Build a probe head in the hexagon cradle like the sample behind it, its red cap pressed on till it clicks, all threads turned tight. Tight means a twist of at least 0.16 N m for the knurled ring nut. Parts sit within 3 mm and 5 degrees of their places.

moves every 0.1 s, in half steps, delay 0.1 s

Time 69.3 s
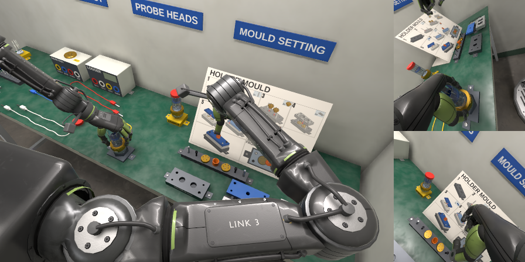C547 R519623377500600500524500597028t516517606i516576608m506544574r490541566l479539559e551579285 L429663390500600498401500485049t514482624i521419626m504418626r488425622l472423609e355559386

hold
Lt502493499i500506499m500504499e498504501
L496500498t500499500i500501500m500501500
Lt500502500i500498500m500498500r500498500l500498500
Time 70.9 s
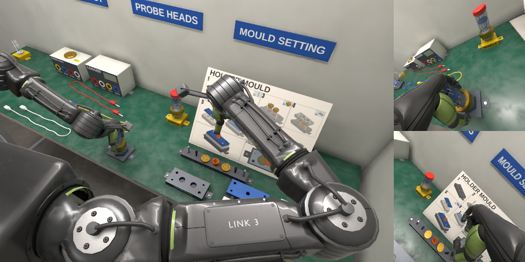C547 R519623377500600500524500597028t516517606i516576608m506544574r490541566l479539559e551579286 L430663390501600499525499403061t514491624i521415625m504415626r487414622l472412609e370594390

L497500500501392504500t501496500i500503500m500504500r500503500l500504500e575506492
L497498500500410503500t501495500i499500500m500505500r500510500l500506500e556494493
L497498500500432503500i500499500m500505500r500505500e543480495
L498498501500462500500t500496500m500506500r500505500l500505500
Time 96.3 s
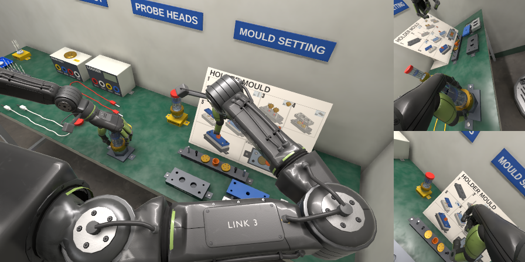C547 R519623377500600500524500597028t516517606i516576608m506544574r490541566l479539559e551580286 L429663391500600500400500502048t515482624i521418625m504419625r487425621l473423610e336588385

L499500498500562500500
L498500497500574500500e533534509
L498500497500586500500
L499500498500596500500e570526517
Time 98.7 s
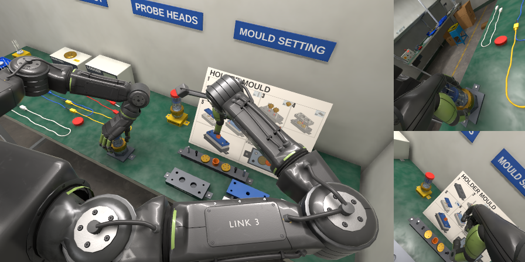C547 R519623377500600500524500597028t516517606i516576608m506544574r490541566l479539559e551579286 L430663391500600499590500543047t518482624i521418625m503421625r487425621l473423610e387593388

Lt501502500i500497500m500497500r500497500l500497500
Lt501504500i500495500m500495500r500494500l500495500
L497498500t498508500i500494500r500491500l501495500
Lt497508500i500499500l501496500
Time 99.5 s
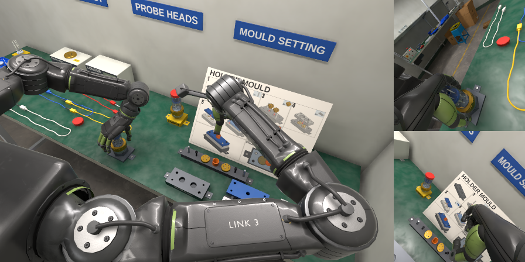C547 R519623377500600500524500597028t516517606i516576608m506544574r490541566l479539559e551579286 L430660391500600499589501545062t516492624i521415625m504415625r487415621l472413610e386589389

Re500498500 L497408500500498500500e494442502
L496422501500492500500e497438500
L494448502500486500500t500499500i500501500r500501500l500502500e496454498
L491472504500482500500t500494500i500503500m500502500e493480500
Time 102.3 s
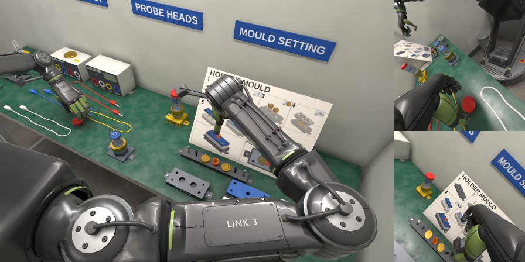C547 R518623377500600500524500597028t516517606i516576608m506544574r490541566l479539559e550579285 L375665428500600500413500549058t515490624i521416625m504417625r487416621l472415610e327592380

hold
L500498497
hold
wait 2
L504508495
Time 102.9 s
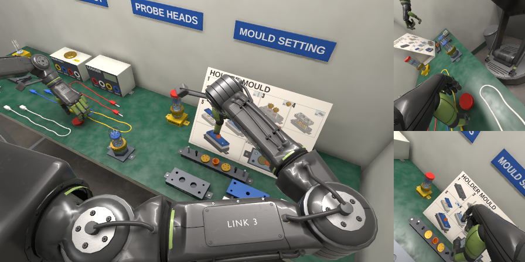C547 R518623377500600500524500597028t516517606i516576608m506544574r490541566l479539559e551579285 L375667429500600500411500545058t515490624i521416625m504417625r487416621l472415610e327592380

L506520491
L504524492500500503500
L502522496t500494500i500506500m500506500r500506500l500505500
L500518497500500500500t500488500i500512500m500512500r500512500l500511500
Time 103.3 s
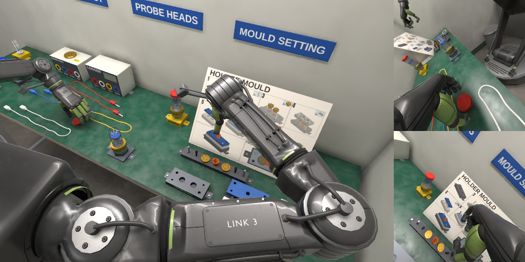C547 R518623377500600500524500597028t516517606i516576608m506544574r490541566l479539559e550579285 L376670428500600500411500545058t515490624i521416625m504417625r487416621l472415610e328594380

L499512498t500488500i500512500m500512500r500512500l500510500
L499506498t500494500i500507500m500503500r500506500
Li500501500r500504500l500504500
Lt500493498i500502499m500500499
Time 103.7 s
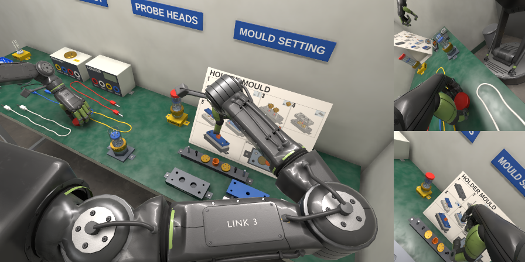C547 R518623377500600500524500597028t516517606i516576608m506544574r490541566l479539559e551579285 L376673428500600500411500545039t515481625i521427626m504427626r487428622l472426610e329596381

Lt501490498i500504499m500502499
hold
Lt501490498i500507499m500504499r500502500l500502500
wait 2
L500482497t500490499
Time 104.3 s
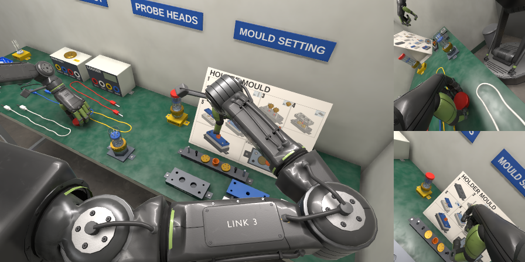C547 R518623377500600500524500597028t516517606i516576608m506544574r490541566l479539559e551579285 L376674428500600500411500545038t515479624i521427625m504426625r487431622l472429610e329596381

L504464495
L516450489
L531446478e489468498
L548444464e488464496
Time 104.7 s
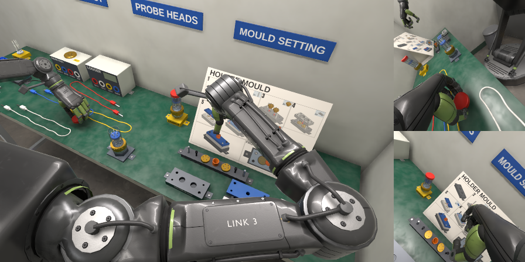C547 R518623377500600500524500597028t516517606i516576608m506544574r490541566l479539559e551579285 L379666426500600500411500545038t515479624i521427625m504426625r487432622l472430610e326591380

L563442454e491468497
L571444448e496470498
L574448446e504474502
L575452447e512474506
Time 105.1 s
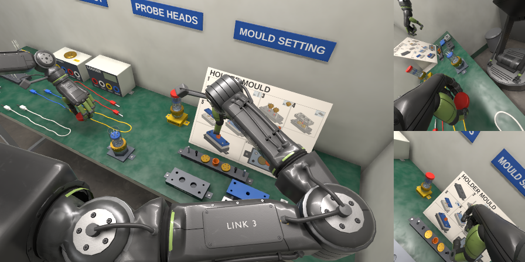C547 R518623377500600500524500597028t516517606i516576608m506544574r490541566l479539559e550580285 L390656418499600500411499545038t515479624i521427625m504426625r487432622l472430610e324585379

L576454445e516476509
L574454446499500498500e524478513
L576456445e529472514
L576458445
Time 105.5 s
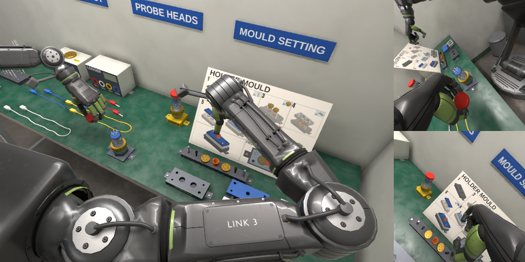C547 R518623377500600500524500597028t516517606i516576608m506544574r490541566l479539559e550579286 L407646406499600500411499545038t515479624i521427625m504426625r487432622l472430610e328580381

L576462445
L568470450
L555480457
L535492470
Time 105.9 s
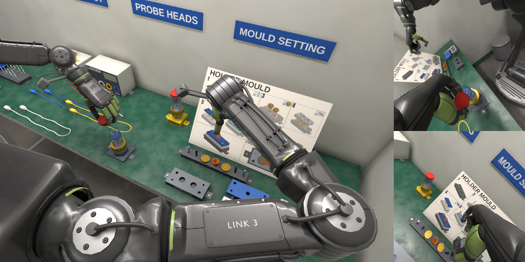C547 R519623377500600500524500597028t516517606i516576608m506544574r490541566l479539559e550579286 L424638395499600500411499545038t515479624i521427625m504426625r487432622l472430610e336574384

L519500485e516494506
L507506493e509496503
L502508496
L498506497t502490498m500503500
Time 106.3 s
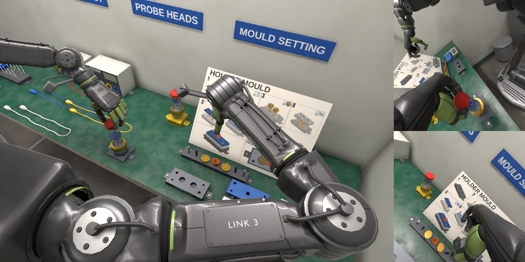C547 R519623377500600500524500597028t516517606i516576608m506544574r490541566l479539559e550579286 L429638391500600500411500545038t515479624i521427625m504426625r487432622l472430610e340573386

hold
hold
hold
L499502498
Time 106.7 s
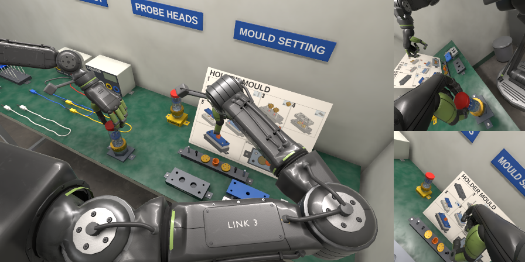C547 R519623377500600500524500597028t516517606i516576608m506544574r490541566l479539559e550579285 L429639390500600500411500545038t516479624i521427625m504426625r487432622l472430610e340573386

L497506500
L497508500502502499500
L497510500
L496508498
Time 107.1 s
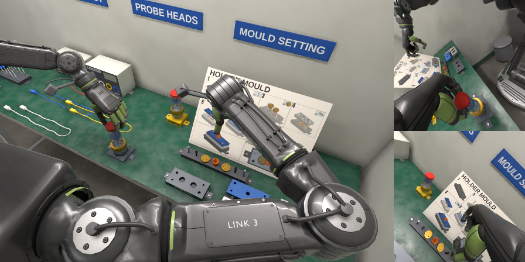C547 R519623377500600500524500597028t516517606i516576608m506544574r490541566l479539559e550579285 L429641391500600500411500546038t516479624i521427625m504426625r487432622l472430610e340575386

L496506498
L499504498
L499504498t499490498
L499504498
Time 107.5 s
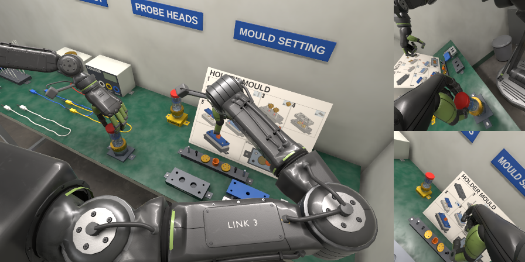C547 R519623377500600500524500597028t516517606i516576608m506544574r490541566l479539559e550579285 L429643391500600500411500546038t516479624i521427625m504426625r487432622l472430610e340575386

L497504500
L497502500
L499498498
hold
hold
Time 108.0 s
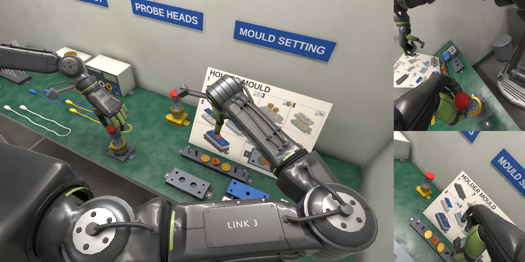C547 R519623377500600500524500597028t516517606i516576608m506544574r490541566l479539559e550579285 L429643391500600500411500546038t515479624i521427625m504426625r487432622l472430610e340576386

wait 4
L496500498t502479495i499512498m501507498
L496502498t504465488i499520495m501511497
L497506500t505459483i499524493m501513496
L499510498t505458482i499526492m500515495r500501500l500501500
L499514498t505459483r500502500l500502500
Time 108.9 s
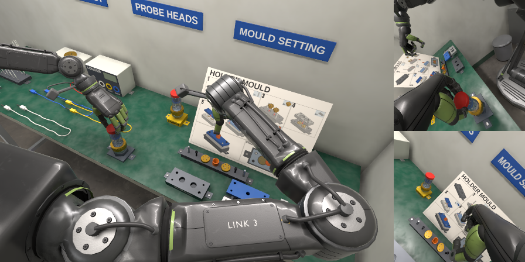C547 R518623377500600500524500597028t516517606i516576608m506544574r490541566l479539559e550579286 L429644391500600501411500546035t515477624i521427625m504426625r487432622l472430610e340576386

L496518498
L496520498
L497522500
L497524500
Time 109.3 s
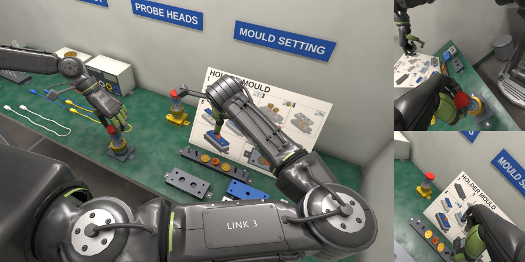C547 R518623377500600500524500597028t516517606i516576608m506544574r490541566l479539559e550579286 L429644391501600501411500546035t515477624i520427625m503427625r487434621l472432610e340577386

L496526498
hold
L496524498
L496518498
L496510498
L497502500
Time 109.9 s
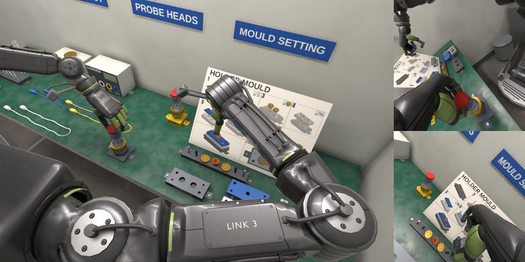C547 R518623377500600500524500597028t516517606i516576608m506544574r490541566l479539559e550579286 L429644391501600501411500546035t516477624i520427625m503427625r487434621l472432610e340577386

L497498500
hold
L498498497
hold
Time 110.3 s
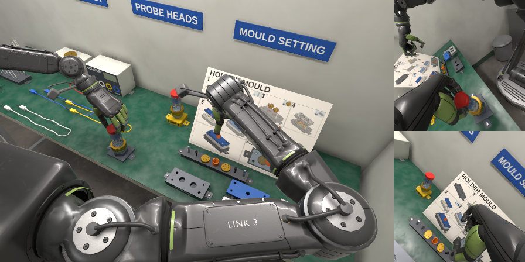C547 R519623377500600500524500597028t516517606i516576608m506544574r490541566l479539559e550579286 L429644391500600500411500546035t516477624i520427625m503427625r487434621l472432610e340577386

hold
Lt503467488i500519495m501511497
L497500500t501488498i500507499m500504499
Lt500501500i500499500m500499500r500499500l500499500
L499498498t500503500i499497500m500497500r500496500l500496500
Lt500504500i500495500m500495500r500494500l500494500
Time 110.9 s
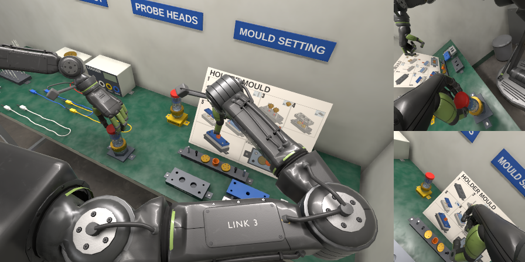C547 R519623377500600500524500597028t516517606i516576608m506544574r490541566l479539559e551579285 L429644391500600500411500546038t516478624i521426625m503426625r487434621l472432610e340577386

L499494498t500513500i500489500m500489500r500487500l501487500
L497486500t500511500i500492500m501493500r500487500
L497474500t500506500i500498500m501498500l500491499
L498462497e500478497
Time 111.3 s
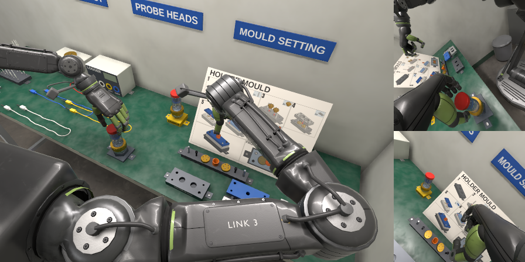C547 R519623377500600500524500597028t516517606i516576608m506544574r490541566l479539559e551579285 L429643391500600500411500546058t516489624i520416625m503416625r487421622l473419610e340576386

L496454498t500499500
L487448502l500499500
L474444508
L453448513
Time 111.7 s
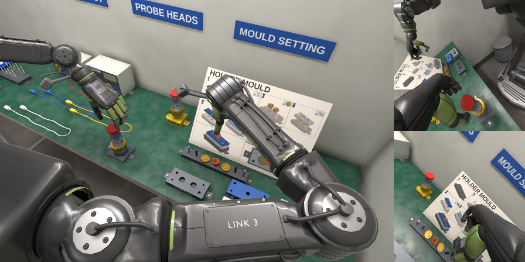C547 R519623377500600500524500597028t516517606i516576608m506544574r490541566l479539559e550579285 L428633391500600501411500546057t515489624i520418625m504418625r487417621l472415609e338571385

L436454520e450486474
L426464523
L427470522
L439476518
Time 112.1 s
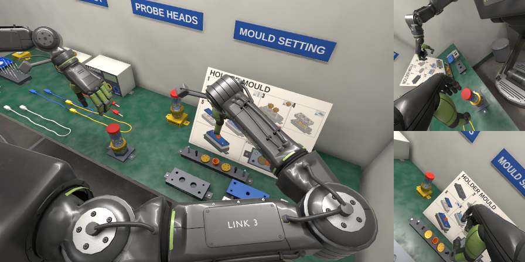C547 R518623377500600500524500597028t516517606i516576608m506544574r490541566l479539559e550579285 L414623395501600500411500546057t515489624i520418625m504418625r487417621l472415609e325570378

L455482512
L475490506
hold
hold
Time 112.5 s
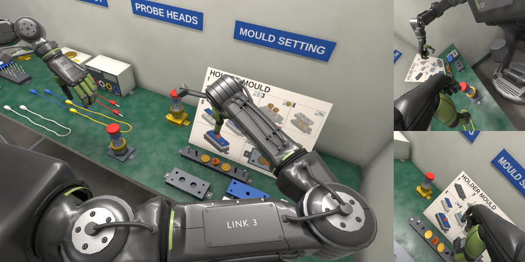C547 R518623377500600500524500597028t516517606i516576608m506544574r490541566l479539559e550579286 L406620398501600500411500546057t515489624i520418625m504418625r487417621l472415609e321570376

hold
hold
L499498498
hold
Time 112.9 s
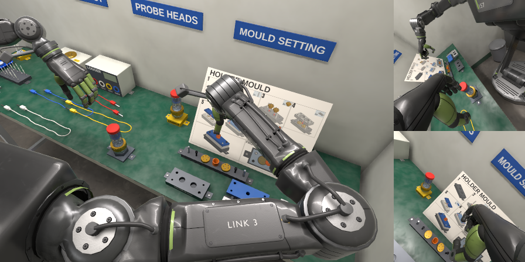C547 R519623377500600500524500597028t516517606i516576608m506544574r490541566l479539559e550579286 L406620398500600500411500546057t515489624i520418625m504418625r487417621l472415609e322570376

hold
hold
hold
hold
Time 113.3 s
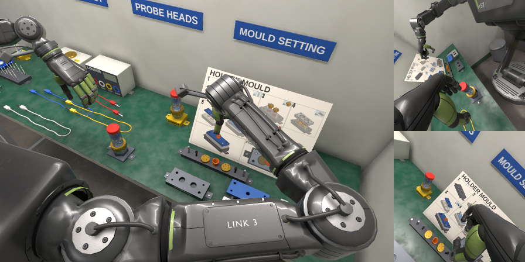C547 R518623377500600500524500597028t516517606i516576608m506544574r490541566l479539559e550579286 L406620398500600500411500546057t515489624i520418625m504418625r487417621l472415609e322570376

hold
hold
hold
hold
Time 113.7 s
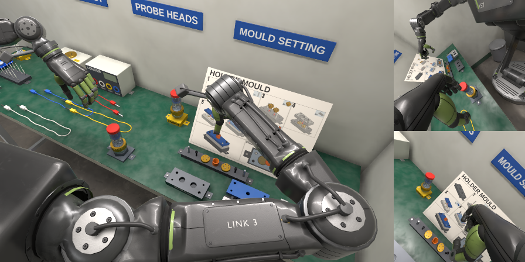C547 R518623377500600500524500597028t516517606i516576608m506544574r490541566l479539559e550579286 L406620398500600500411500546057t515489624i520418625m504418625r487417621l472415609e322570376

done
